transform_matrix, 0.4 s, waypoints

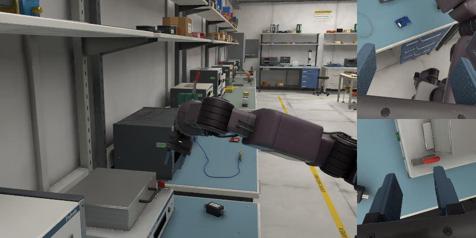R 425 -738 1027, 44 10 -89, 66 -71 25, 42. L 364 62 1336, 16 -85 -50, -98 -20 3, 94. Camera 1079 314 1467, -53 -82 -21, -84 54 0
right matrix: 0.607 0.661 0.441 0.425 0.700 -0.707 0.096 -0.738 0.376 0.250 -0.892 1.027; gripper: 0.042
left matrix: 0.124 -0.979 0.165 0.364 -0.480 -0.204 -0.853 0.062 0.868 0.027 -0.495 1.336; gripper: 0.094

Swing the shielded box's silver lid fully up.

right matrix: 0.695 0.570 0.438 0.495 0.715 -0.609 -0.343 -0.643 0.071 0.552 -0.831 1.033; gripper: 0.030
left matrix: 0.124 -0.978 0.165 0.364 -0.480 -0.205 -0.853 0.062 0.869 0.026 -0.495 1.337
